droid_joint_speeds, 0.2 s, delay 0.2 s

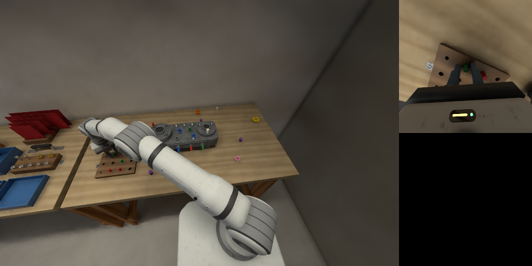R joints -57 68 48 0 64 21, 462 613 33, 0 -1 -100, 58 -82 1, 25. Torso joints 557. Base. Head -3 49. Camera 1 146 725, 65 -3 -76, -5 -100 0

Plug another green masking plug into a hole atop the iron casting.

[0.00, 0.00, 0.00, 0.00, 0.00, 0.00, 1.00, 0.000, 0.000, 0.000, 0.00, 0.00, 0.00]
